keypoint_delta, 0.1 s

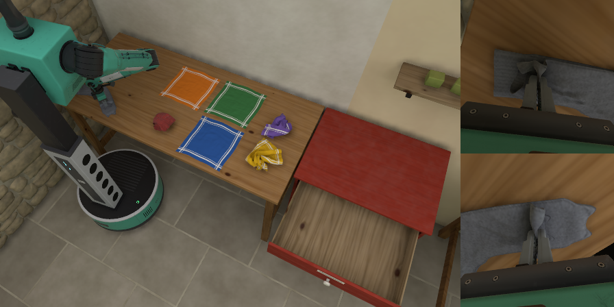R -816 1564 1322, 0 100 -1, 49 -1 -87, 4. L -1008 1565 1466, 0 100 1, 99 0 -10, 3. Base. Camera 2385, -3 85 52, 100 4 0

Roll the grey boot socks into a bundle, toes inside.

R500504499501501496497501504 L499503499495500501504500500 B500500500
